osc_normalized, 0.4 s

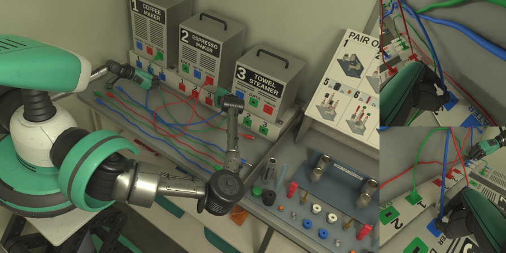R 663 -207 143, 91 -6 -41, -9 93 -35, 0, tips 16 36 124, 16 56 126, 7 43 70, -10 40 62, -21 39 56. L 657 199 39, 91 6 -41, 10 93 34, 0, tips 15 -37 124, 16 -59 126, 6 -44 74, -10 -40 66, -21 -39 59. Base. Camera -243 -651 983, 58 41 -71, 61 -79 4

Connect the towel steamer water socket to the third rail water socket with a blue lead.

[0.031, 0.004, 0.000, 0.000, 0.000, 0.000, 1.00, 0.000, 0.000, 0.000, 0.000, 0.000, 0.000, 0.000, 0.000, -0.006, 0.001, 0.006, -0.002, 0.000, 0.000, 0.000, 0.024, -0.001, -0.001, 0.000, 0.000, 0.000, 0.99, 0.005, -0.046, -0.014, 0.009, 0.057, -0.018, 0.001, 0.001, -0.016, 0.000, 0.003, -0.023, 0.004, -0.005, -0.011, -0.002, 0.000, 0.000]
